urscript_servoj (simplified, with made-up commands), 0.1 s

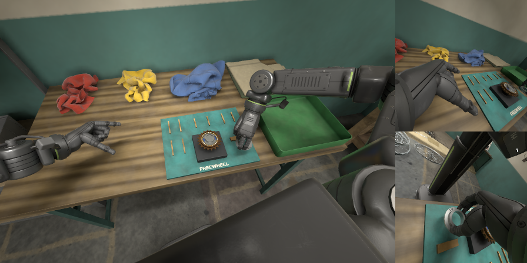R joints 94 74 -117 108 122 -75 -109, 344 -302 71, 0 1 -100, -66 76 1, 38, tips 13 12 105, 20 63 105, 5 63 105, -9 34 48, -18 35 43. L joints 99 58 -127 113 14 9 133, 471 89 151, -24 -81 -54, -96 29 -1, 61, tips 13 11 103, 13 -89 104, 5 -37 63, -8 -33 56, -18 -33 50. Torso joints 708. Base. Head -23 54. Camera 119 -30 568, 54 -23 -81, -39 -92 0
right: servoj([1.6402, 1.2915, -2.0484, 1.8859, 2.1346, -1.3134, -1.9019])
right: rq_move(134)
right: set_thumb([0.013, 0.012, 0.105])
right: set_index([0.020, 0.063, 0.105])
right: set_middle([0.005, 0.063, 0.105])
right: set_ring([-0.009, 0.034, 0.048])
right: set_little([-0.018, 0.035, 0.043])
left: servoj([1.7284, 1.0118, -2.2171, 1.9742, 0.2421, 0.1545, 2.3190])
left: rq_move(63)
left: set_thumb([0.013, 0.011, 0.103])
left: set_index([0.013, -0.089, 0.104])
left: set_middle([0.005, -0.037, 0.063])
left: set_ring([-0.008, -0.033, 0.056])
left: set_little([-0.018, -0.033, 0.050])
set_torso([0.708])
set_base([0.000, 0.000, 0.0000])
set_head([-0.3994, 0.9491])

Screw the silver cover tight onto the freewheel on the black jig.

right: servoj([1.7741, 1.0035, -2.1302, 1.8392, 2.1913, -1.4500, -2.0808])
right: rq_move(180)
right: set_thumb([0.013, 0.024, 0.103])
right: set_index([0.019, 0.055, 0.104])
right: set_middle([0.005, 0.060, 0.105])
right: set_ring([-0.009, 0.035, 0.047])
right: set_little([-0.018, 0.034, 0.044])
left: servoj([1.7322, 1.0111, -2.2198, 1.9721, 0.2423, 0.1573, 2.3213])
left: rq_move(62)
left: set_thumb([0.013, 0.010, 0.103])
left: set_ring([-0.009, -0.033, 0.056])
set_torso([0.707])
set_base([0.000, 0.000, -0.0001])
